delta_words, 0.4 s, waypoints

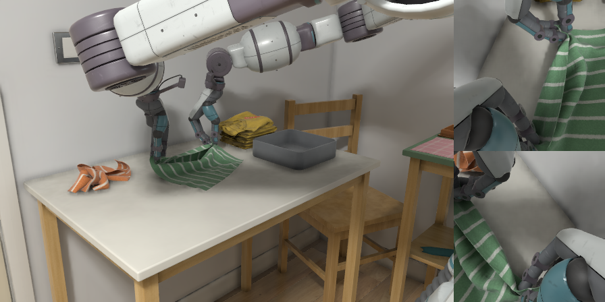R -41 376 1295, 40 90 -18, -83 44 35, 0, tips 24 57 149, 33 71 154, 6 66 152. L -200 377 1144, 1 91 -42, 3 -42 -91, 0, tips 19 -56 150, 30 -68 154, 5 -67 155. Camera 439, 0 30 95, 100 0 0

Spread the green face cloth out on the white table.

R left 17 down 10 away 19 tipaway 0t502525487i496478490m500493496 L left 17 down 10 away 18 tipaway 0t507472486i499525488m502513493
